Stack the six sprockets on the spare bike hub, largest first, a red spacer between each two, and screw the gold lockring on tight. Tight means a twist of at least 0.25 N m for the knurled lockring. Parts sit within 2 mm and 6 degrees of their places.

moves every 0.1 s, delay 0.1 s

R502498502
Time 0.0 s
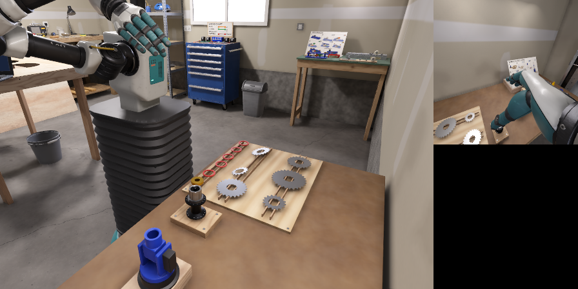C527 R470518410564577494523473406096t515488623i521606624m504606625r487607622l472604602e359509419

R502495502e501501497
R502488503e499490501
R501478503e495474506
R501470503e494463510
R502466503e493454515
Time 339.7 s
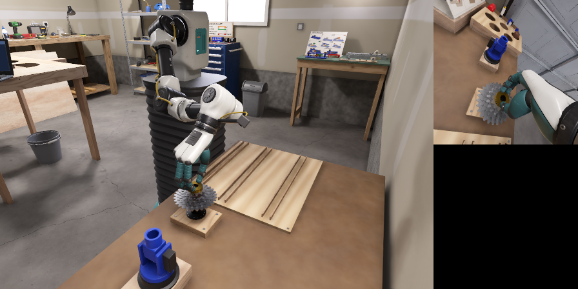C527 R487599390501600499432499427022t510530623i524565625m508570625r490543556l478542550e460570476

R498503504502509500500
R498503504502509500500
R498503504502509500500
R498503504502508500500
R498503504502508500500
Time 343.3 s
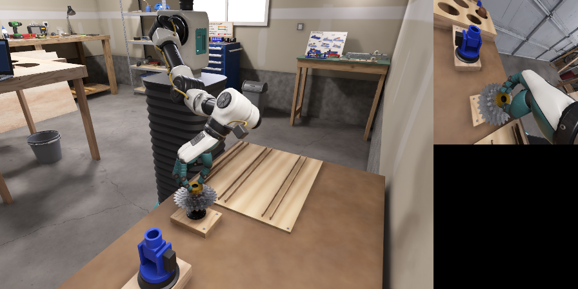C527 R487599390500600497405499470022t504530622i524564624m508570625r490543556l478542550e476558472

R499497502500500500500
hold
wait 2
R499498502500500500500
hold
hold
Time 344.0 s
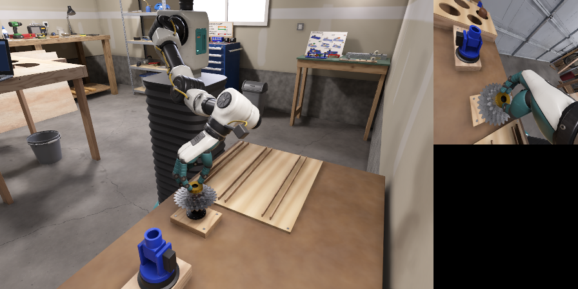C527 R487599390499600497405498469022t504530622i524564624m508570625r490543556l478542550e476558472

hold
R499498502500500500500
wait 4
Rt512523492i498492497m498487495r500499502l500499501
Rt511502500i499506500m499500499r500499504l501498505
Rt508484502i501517501m499511500r501496507
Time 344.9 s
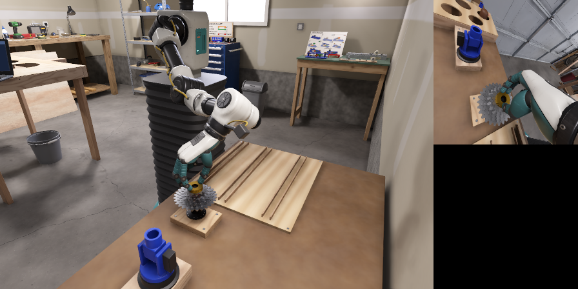C527 R487599390499600497405498468022t505530622i524564624m508570625r490543556l478542551e476558472

Rt508481502i501519501m499513500r500498505l501498507
Rt508479501i500514501m499513501
Rt505488500i499505500m500505500r500500502l500500504
Rt502497500r500500502
R500496502t499502500m500499500r500500502
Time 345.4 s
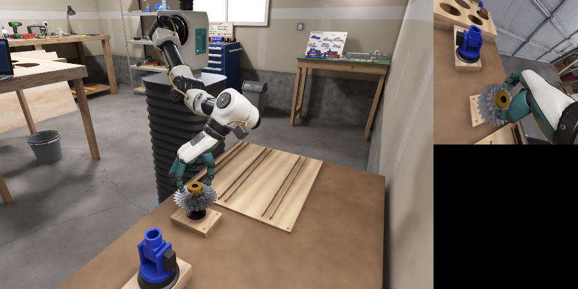C527 R487599390499600498405498468058t516509624i524583626m506583625r490540563l478539559e476558472

R500491503500503499500r500500502
R499484504r500500502
R499477505500500499500
R498474506498496499500
R497474508496492499500
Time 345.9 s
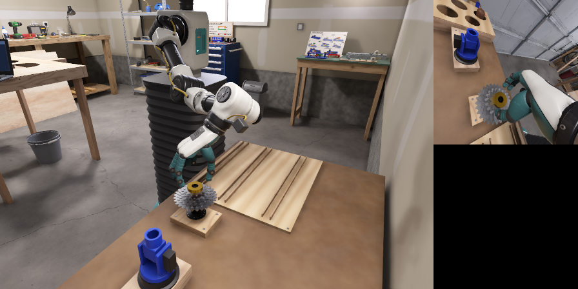C527 R487595390500600498405499470056t515511624i524582625m506582625r490540566l478539560e476558472

R496476511493488500500
R496478513493485500500
R497480514493485500500
R497482512494487500500
R498485511494488500500
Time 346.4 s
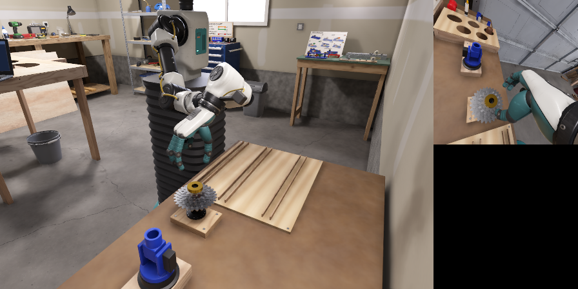C527 R486584394502599488412496453056t515511624i524583625m506582625r490540566l478539560e464567474

R498487508495491499500
R498490507497493499500
R499493505498496500500
hold
hold
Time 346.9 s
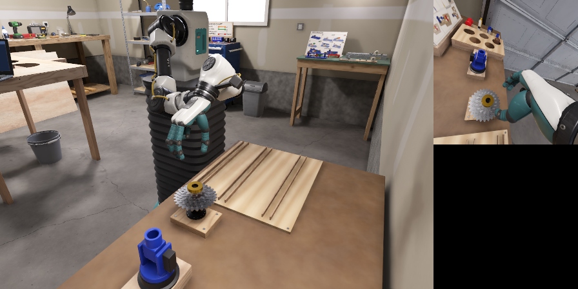C527 R485579398505598481420492441056t515511624i524583625m506582625r490540566l478539560e455570476

hold
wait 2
R499498500
hold
hold
R500498501
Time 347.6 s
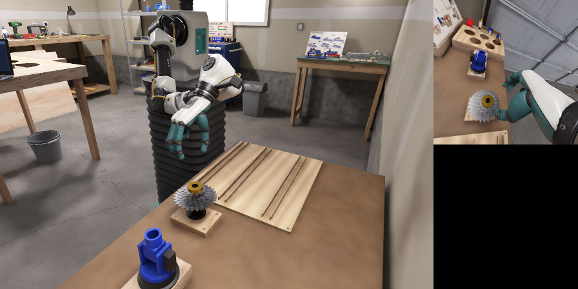C527 R485579397504598481420492441056t515511624i524583625m506582625r490540566l478539560e455570475

hold
hold
hold
hold
hold
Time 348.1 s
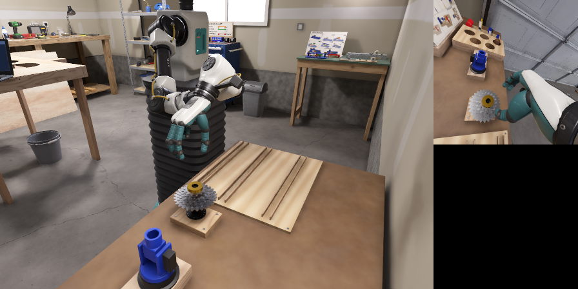C527 R485579397504598481420492441056t515511624i524583625m506582625r490540566l478539560e456570475

hold
hold
hold
hold
hold
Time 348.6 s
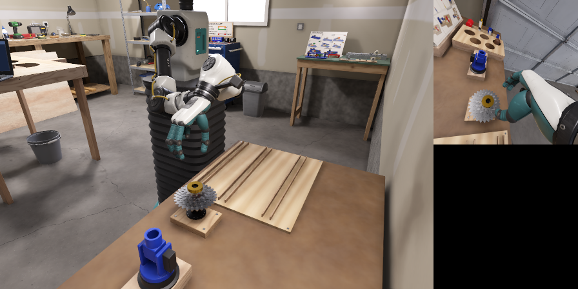C527 R485579397504598481420492441056t515511624i524583625m506582625r490540566l478539560e456570475

done
